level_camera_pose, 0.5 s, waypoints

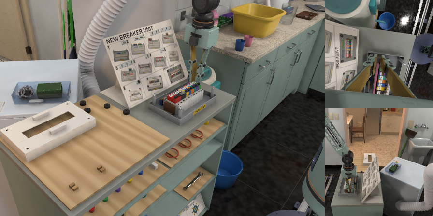R 185 597 1167, 0 100 0, 75 0 -66, 15. Base. Camera 1511, 3 55 83, 100 -6 0
R546649542500600500575500434015 B500500500

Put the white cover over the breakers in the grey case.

R544650542500600500575500434000
